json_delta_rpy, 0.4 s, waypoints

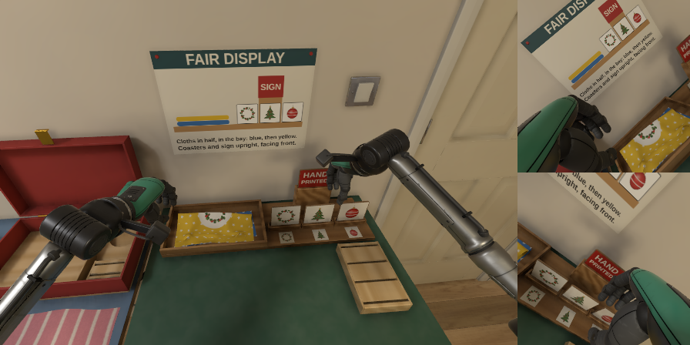R 561 -258 231, 0 -1 -100, 100 0 0, 40, tips 15 19 125, 21 74 126, 4 74 125, -13 74 121, -27 77 109. L 512 154 258, 41 -11 -91, -87 24 -42, 22, tips 15 -29 124, 21 -66 126, 4 -65 126, -13 -66 122, -27 -68 109. Base. Head -6 35. Camera 99 -9 659, 80 -8 -60, -10 -100 0

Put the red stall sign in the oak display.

{"done": true}
